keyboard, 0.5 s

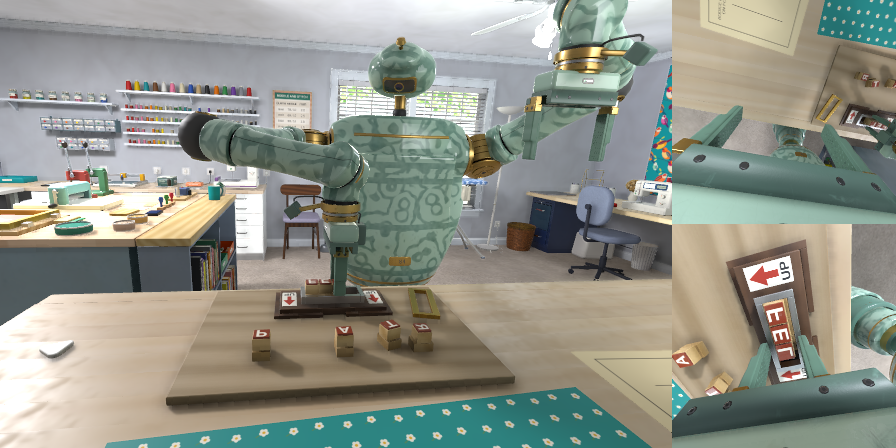R 11 245 594, 0 100 0, -13 0 99, 40. L 373 -1 575, 0 100 1, -99 0 -11, 110. Base. Camera 301, 1 22 98, 100 -3 0

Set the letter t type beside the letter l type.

R> d1 r16 s1
